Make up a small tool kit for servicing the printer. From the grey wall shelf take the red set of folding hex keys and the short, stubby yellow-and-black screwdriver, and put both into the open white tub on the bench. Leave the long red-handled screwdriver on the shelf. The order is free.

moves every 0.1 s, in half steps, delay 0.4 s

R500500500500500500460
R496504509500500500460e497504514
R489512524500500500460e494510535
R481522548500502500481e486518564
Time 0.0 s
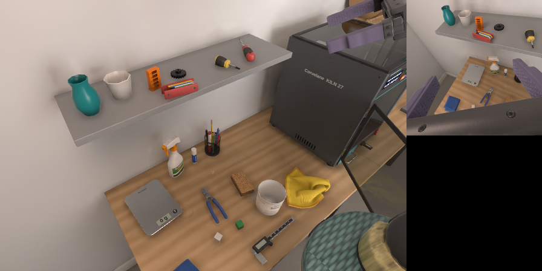C544 R551539357419549532536498593110e664546317

R473532569499504498500e476528589
R468536584498504497500e467536604
R468536591498506497500e463528587
R469536593498510497500e464510559
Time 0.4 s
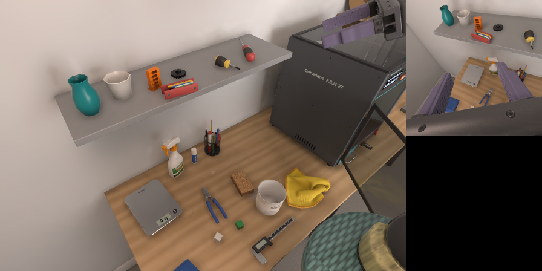C544 R549541361419549533536498593066e664547320

R471534592498510497500
R471534589499508498500
R471536592499510498500
R471536592500510496500
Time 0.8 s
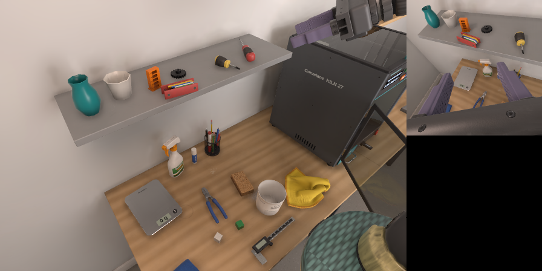C544 R543549379422552534540499592066e657554340

R469536589500508496500
R465540586498508497500
R462544586498510497500
R460546582499510498500
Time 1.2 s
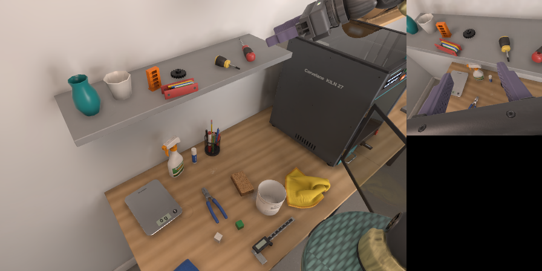C544 R536556399425554539546500589066e649554350

R457548575499508498500e446520546
R459546562500506500500
R458546557
R465538549
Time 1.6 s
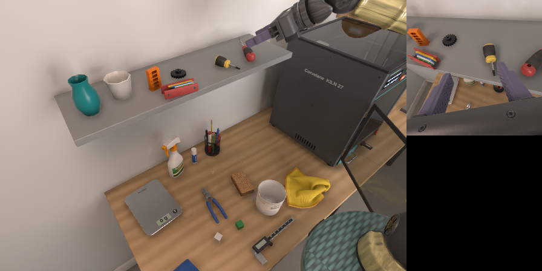C544 R528566418429557542551500586066e638555359

R475526532
R489514516
hold
hold
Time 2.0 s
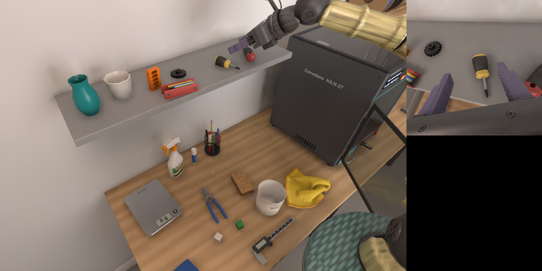C544 R518576431431557544553500585066e627560368

hold
hold
hold
hold
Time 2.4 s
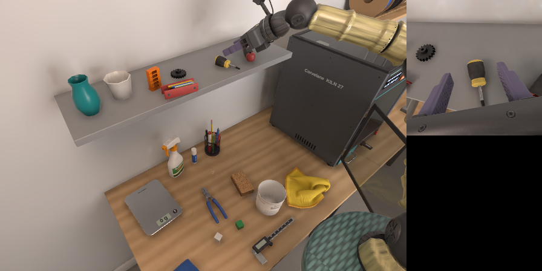C544 R516579435431557544554500584066e623563371

R500498496
R498498494
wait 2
R501502502
R494512506
R486524511
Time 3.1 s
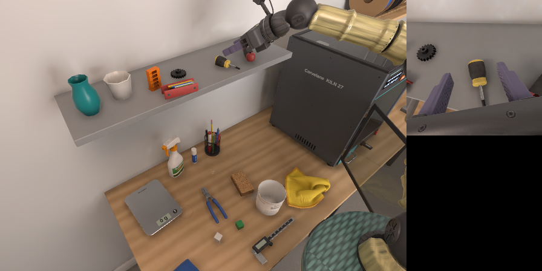C544 R516579434431557544554500584066e623562371

R478536514499502498500
R475544516e477520517
R478540514e482524516
R483534511e485522514
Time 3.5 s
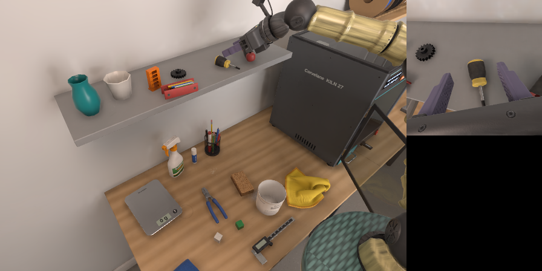C544 R515581435431557544554500584066e623563371

R487526509
R485522507502500499500
R490512504
R497502499
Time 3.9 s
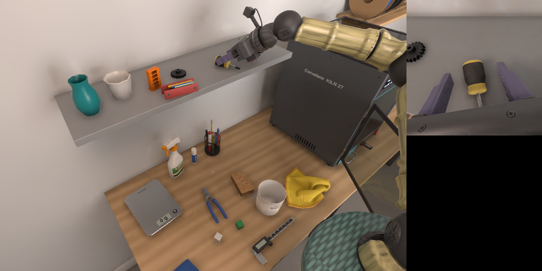C544 R511589439431558544555500584066e619567375

hold
hold
hold
R504498500
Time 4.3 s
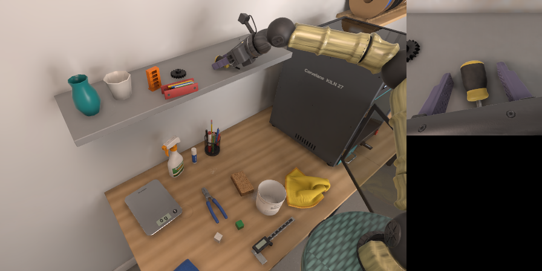C544 R508593440432558545554500584066e616569376

R504498500500500500460
R502500499500500500460
R500500500500500500460
R500500500500500500465
hold
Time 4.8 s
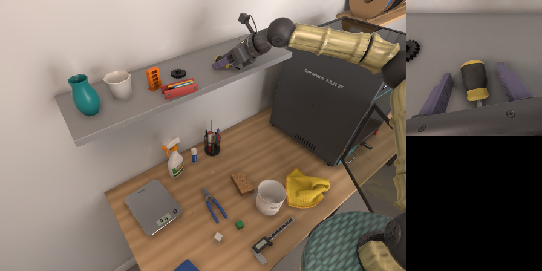C544 R508593440432558545555499584065e616569376

hold
R501490497
R504470495
R514446481
R531426459e528462473
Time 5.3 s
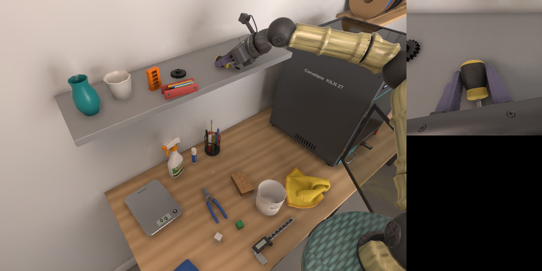C544 R508593440432558545554500584035e616569376

R546434442500502500500e547460463
R560466434e570466453
R562510434498504501500e578474451
R562548437498508501500e573482451
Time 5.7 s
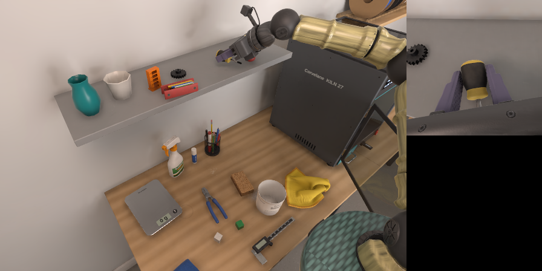C544 R510585437432558545554499584035e617565374

R555574441498510497500e559486458
R548588448493512493500e538488466
R542594454489512486500e519488478
R541600457483512480500e504488488
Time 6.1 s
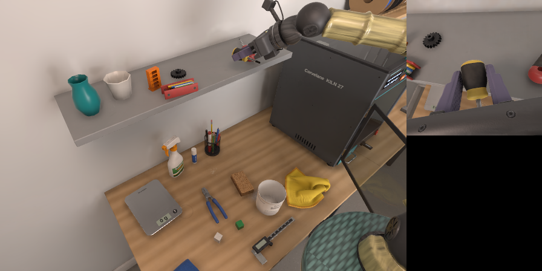C544 R522581423433557547557500582035e631558365

R541600460479512475500e493490497
R538604459477514475500e485496507
R535604459477514475500e480500513
R535602459478512476500e479506518
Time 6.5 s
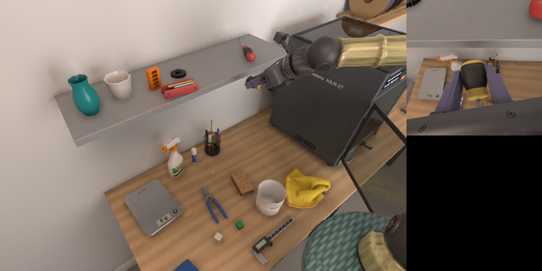C544 R533601412442565549564500577035e640555357

R538600459476512477500e476512525
R535602461474514478500e474520531
R530604462473512477500e470530535
R530604462474512478500e470538538
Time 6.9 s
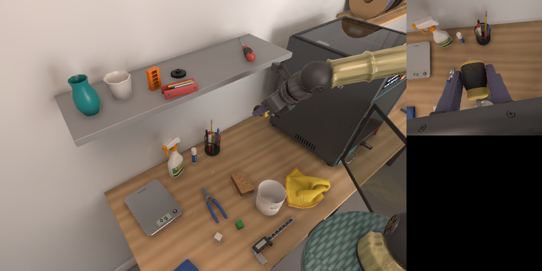C544 R541624404460582541572500570035e638554358

R531602459474512478500e473544539
R531600459473510479500e473550539
R532602461474508481500e477558538
R532602461475506483500e482564535
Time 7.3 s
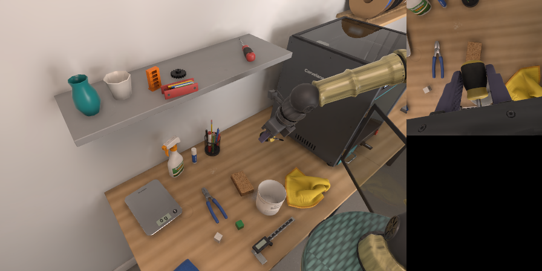C544 R548647396478593528578500563035e632558365

R527596461480504487500e486568530
R525586468486502490500e489562524
R519570474493500493500e492548517
R514550481e499536510
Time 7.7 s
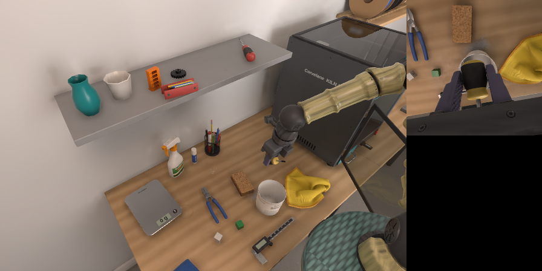C544 R555669387493599510582500557035e627570373

R508528486
hold
R500500500
R500498504
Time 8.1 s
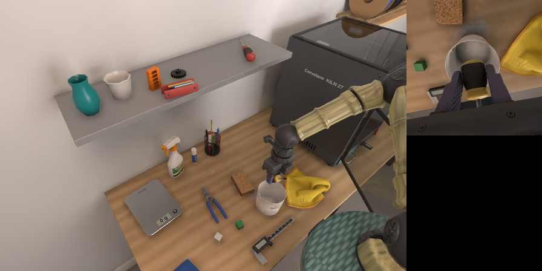C544 R559687381500600500583500556035e624583379

R502498503498500501500
hold
R500498500500500500500
R497506495
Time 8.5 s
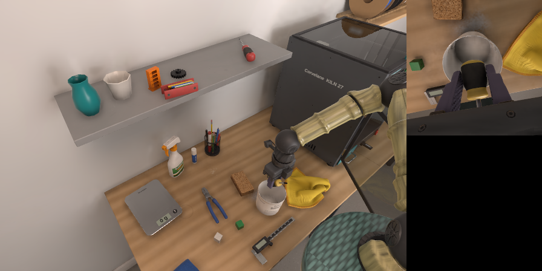C544 R560689379500600501583500556035e624586379

R495520489
R496538486
R499554491e495550510
R500564496e495558510
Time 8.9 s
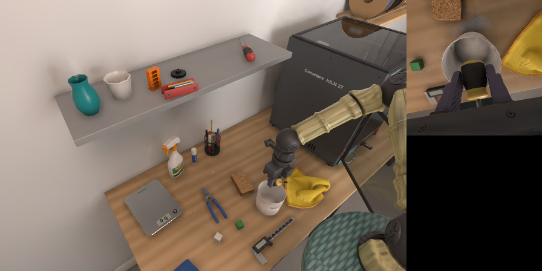C544 R560689380500600500583500556035e625586379

R500570500e489558509
R498566501e488554508
R498556497e493552504
R501546497
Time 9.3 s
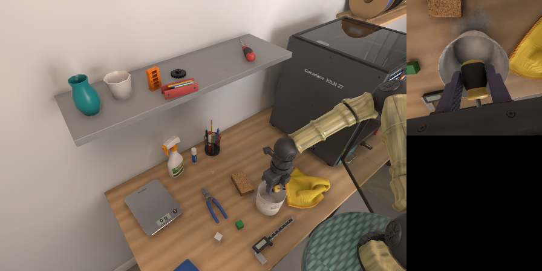C544 R560699378500600500583500556035e623592381

R502538499
R500530500
R500522500
R501514502500500500514
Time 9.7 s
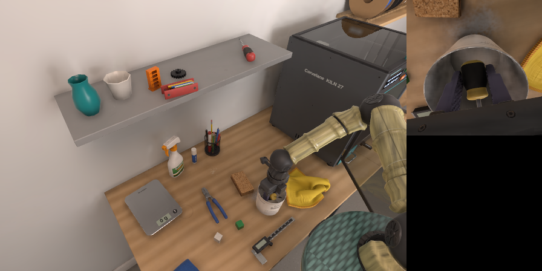C544 R560713378500600500583500556035e621604382

R500506500
hold
hold
hold
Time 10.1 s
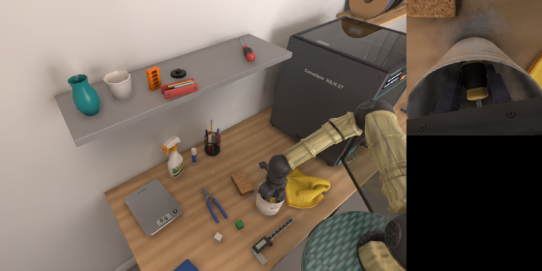C544 R560719378500600500583500556035e620610383

hold
R502498496
R500500500e506504498
R502500503e503506498
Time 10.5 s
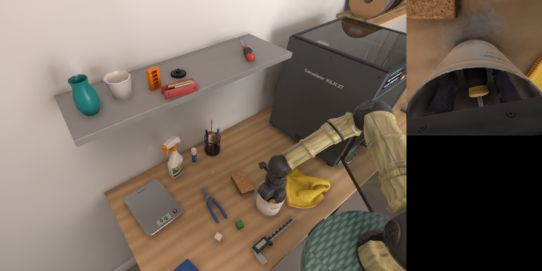C544 R559720378500600500583500556049e619610383

R501500502
R500488500
R500468500
R500440500
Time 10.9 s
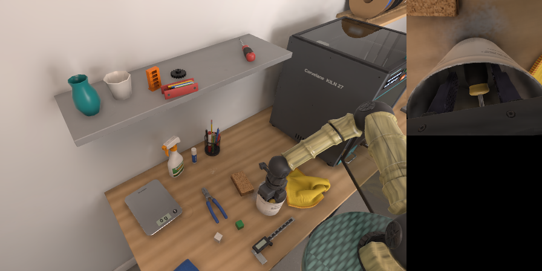C544 R559719378500600500583500556049e620611382

R502412499e513432494
R498394501e515416490
R493392507e509414487
R481394519503498501500e500414486
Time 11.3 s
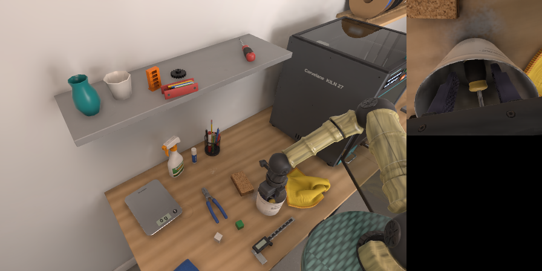C544 R559715378500600500583500556049e620608383

R475396528508494505500e503418482
R472398530514488510517e507422477
R472404530520482516500e518432472
R471412528521478518500e526444469
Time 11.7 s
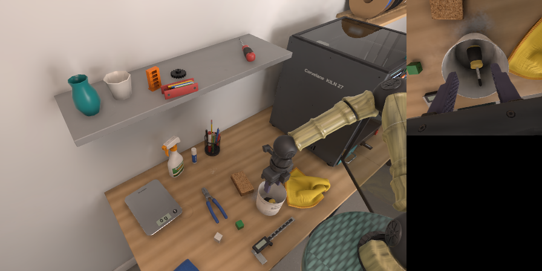C544 R559692379500600501583500556049e623591381

R471420525519476519500e528456470
R472426523519474519500e531464471
R471428521517472520500e532472472
R470428519516472521500e535478473
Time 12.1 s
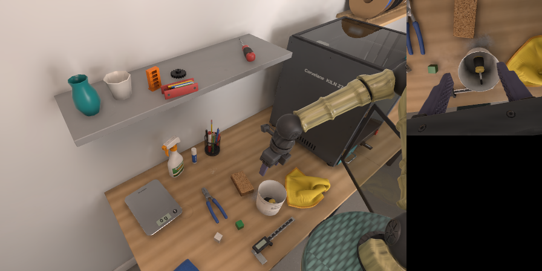C544 R553671386490599512576500565066e624574376

R469428518514472522500e533484474
R466428517514472522500e533492477
R466428517512472523500e533500481
R464428514511472524500e532510487
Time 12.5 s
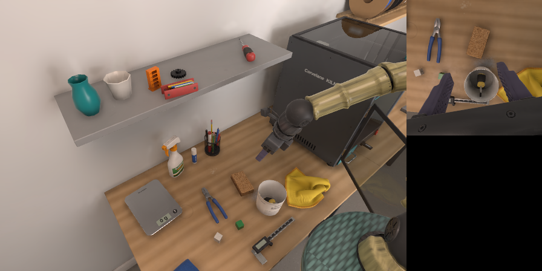C544 R546654390473594521562500579066e631566370

R463428512511472524500e531522492
R468438509508476521500
R475456506505482516500
R482468505503486512500
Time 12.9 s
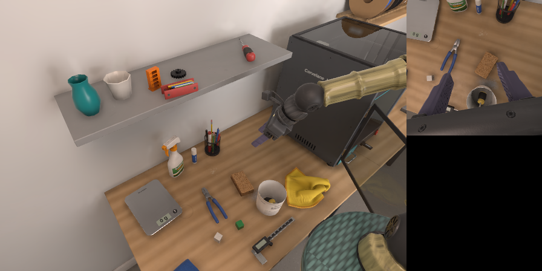C544 R539639394454586523544500590066e638563365

R482472502502488511500e515542512
R481472500502488511500e514594529
R481474500503488508500e506646543
R485480502503492505500e481670548
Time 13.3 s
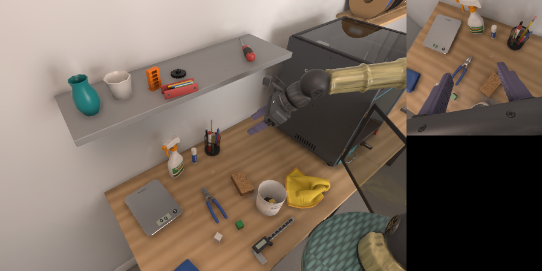C544 R533627396439577519529500596066e642568364

R493488504500498504500e472646534
R499496503e481576515
Re495522503
hold
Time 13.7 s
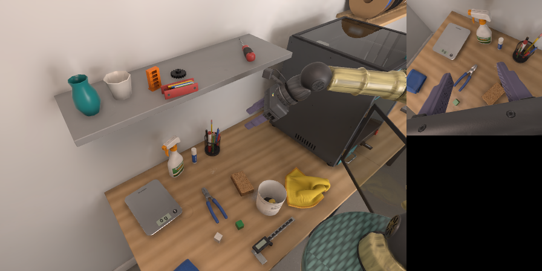C544 R529621396433573514520499598066e644587369

hold
hold
hold
hold
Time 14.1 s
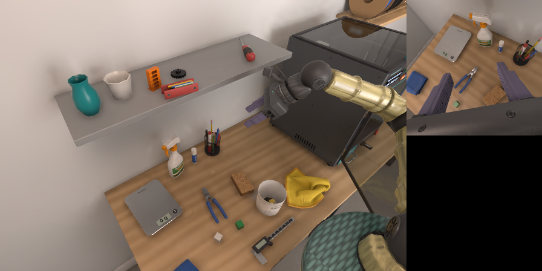C544 R529620396431571514520500598066e641606374

R500500500e497514502
Re495518503
hold
R501500502
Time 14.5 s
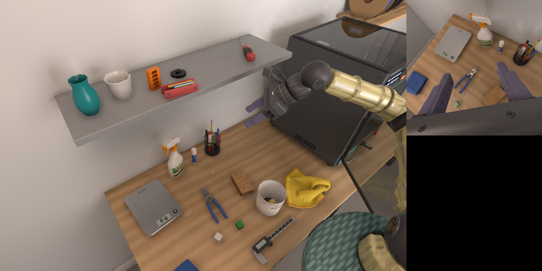C544 R529620396432571514520500598066e640606374

hold
R500500500
R499494498491508501500
R497488499481518503500
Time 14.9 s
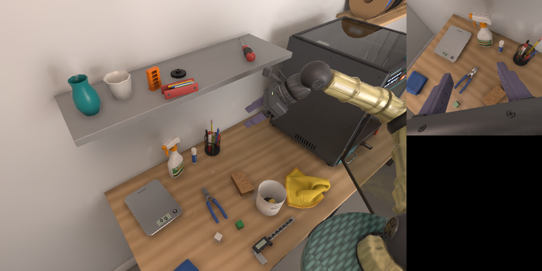C544 R529620397431571514520500598066e640609374

R494476499468528506500
R492464498455538507500
R487450499448542507500e482466509
R481438500443544508500e476460511
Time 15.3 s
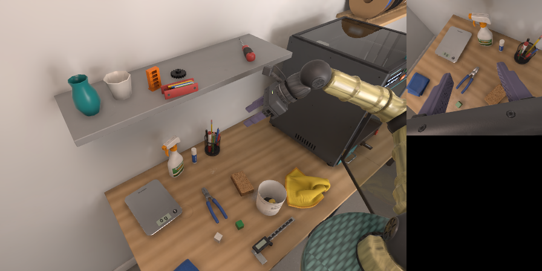C544 R529619397432572514524505597066e640608374

R476436499442544506500e469448510
R471434499441544504500e466446510
R467436500442544502500e460442509
R463440502441544500500e455440507
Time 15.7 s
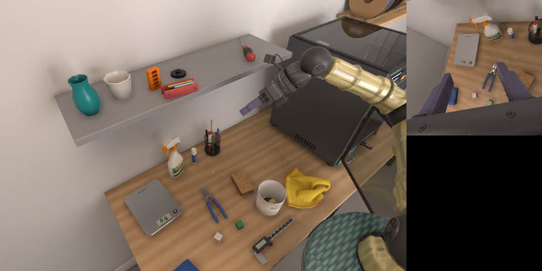C544 R527612396431572509545533583066e637602376

R461442501441546497500e451440505
R458444501442546494500e448446504
R453446501442544494500
R451448501441544493500
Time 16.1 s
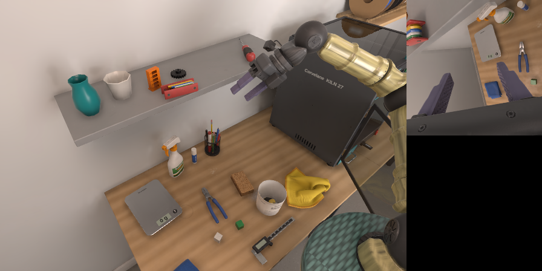C544 R520597396430572499567565536066e630590378

R449452502441546490500
R444458505445546488500
R440466510444546486500
R440470510444544486500
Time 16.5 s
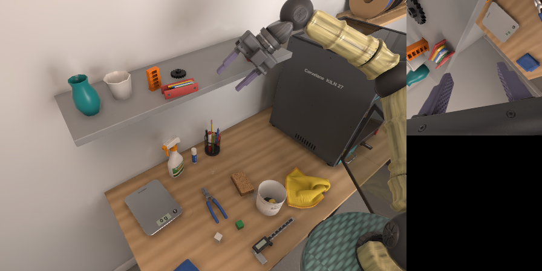C544 R510585397431572489572566482066e618578379

R439478508447542484500e412480496
R436490508450538482500
R442504509461530484500
R455512507471524488500
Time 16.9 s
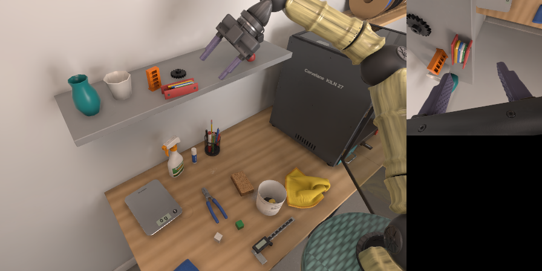C544 R498576398433572481563541434066e603567378

R473514506481514493500
R485512502491506496500
R494508502
hold
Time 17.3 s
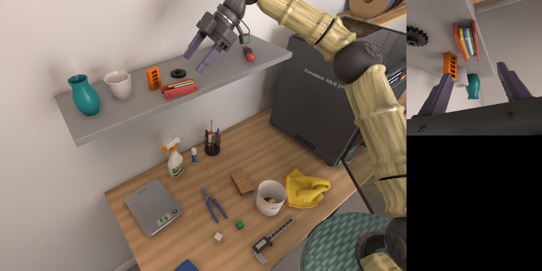C544 R485575400436572473546508412066e584564377

hold
hold
R500498500
hold
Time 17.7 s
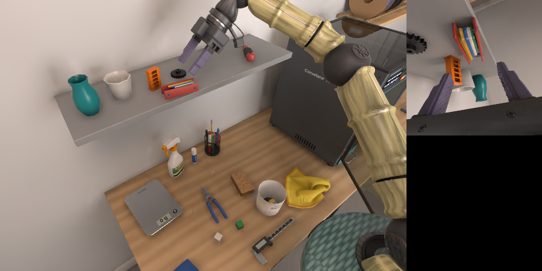C544 R482577401437572471542500409066e578565377

R497504499
R492518495
R487532491
R480546491
